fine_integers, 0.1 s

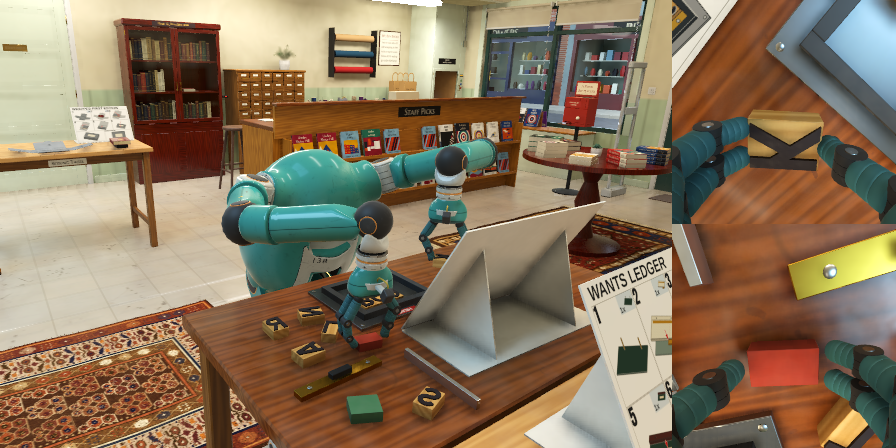R 633 -243 29, -1 0 -100, -18 -98 0, 56, tips 0 -37 145, 12 37 147, -12 36 147. L 518 79 89, 3 -1 -100, -78 -62 -2, 45, tips 0 32 145, 12 -31 146, -12 -31 146. Base. Camera 1309 -785 529, -79 54 -30, 56 83 2
63338,-24273,2884,-31264,2760,129,5616,0,-3677,14536,1151,3651,14686,-1152,3646,14686,51788,7926,8870,-28224,13633,-536,4539,0,3170,14516,1152,-3077,14643,-1151,-3080,14643,0,0,0

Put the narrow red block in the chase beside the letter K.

63253,-24219,2484,-31263,2754,127,4751,0,-3177,14536,1151,3151,14686,-1151,3146,14686,51599,5924,8870,-30234,8399,-630,3071,0,1502,14116,1152,-1764,14351,-1152,-1766,14351,1,1,0
